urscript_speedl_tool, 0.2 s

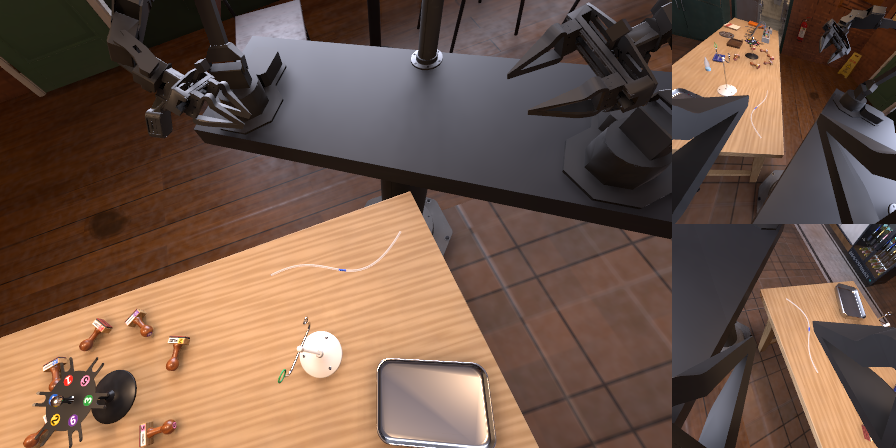R -245 411 419, 74 63 -26, 9 -47 -88, 55. L 205 348 342, -93 33 -15, -17 -2 99, 66. Camera 1495, -14 90 42, 99 16 0

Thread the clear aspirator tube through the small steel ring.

speedl(in_tool([-0.065, 0.040, 0.095, 0.63, -0.18, -1.21]), a=5) # right
rq_move(58) # right
speedl(in_tool([0.000, 0.000, 0.000, 0.00, 0.00, 0.00]), a=5) # left
rq_move(0) # left
